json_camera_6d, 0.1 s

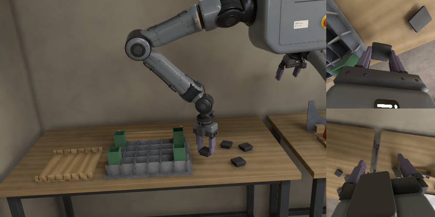R 640 -170 1641, -4 71 71, 95 -19 25, 94. L 186 174 1373, 8 94 35, 77 16 -61, 50. Base. Camera 742, -8 -94 -34
{"right": {"position": [0.640, -0.170, 1.641], "rotation": [-0.315, -0.681, 0.661, 0.948, -0.194, 0.252], "gripper": 0.094}, "left": {"position": [0.186, 0.174, 1.373], "rotation": [0.628, -0.313, 0.712, 0.774, 0.163, -0.612], "gripper": 0.050}, "base": [0.000, 0.000, 0.000]}

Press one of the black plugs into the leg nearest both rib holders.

{"right": {"position": [0.640, -0.170, 1.641], "rotation": [-0.315, -0.680, 0.662, 0.948, -0.195, 0.251], "gripper": 0.094}, "left": {"position": [0.154, 0.135, 1.374], "rotation": [0.587, -0.321, 0.743, 0.806, 0.147, -0.573], "gripper": 0.040}, "base": [0.000, 0.000, 0.000]}
